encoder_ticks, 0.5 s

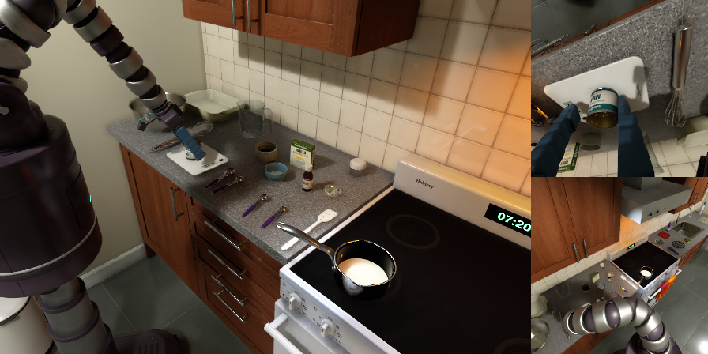R joints -35 19 -34 26 133 2 -54, 406 426 40, 41 16 -90, -35 94 0, 85. Torso joints 353. Camera 430 -801 688, 17 82 -55, 98 -21 0
1652,2263,1665,2341,3563,2072,1435,85,353

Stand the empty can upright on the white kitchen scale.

1603,2254,1688,2352,3547,2077,1443,85,354
